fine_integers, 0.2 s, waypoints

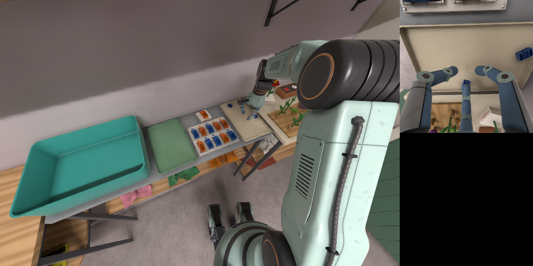R 525 -88 51, 0 1 -100, 98 -21 0, 38, tips 0 -27 146, 24 14 147, -24 14 147. Camera 50 206 592, 56 -3 -83, -6 -100 0
52540,-8763,5071,-24348,-19761,-116,3841,0,-2708,14637,2369,1371,14671,-2356,1353,14678

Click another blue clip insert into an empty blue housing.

53337,-10626,4671,-25882,-17830,-31,3847,0,-2744,14716,2378,1360,14628,-2391,1340,14670
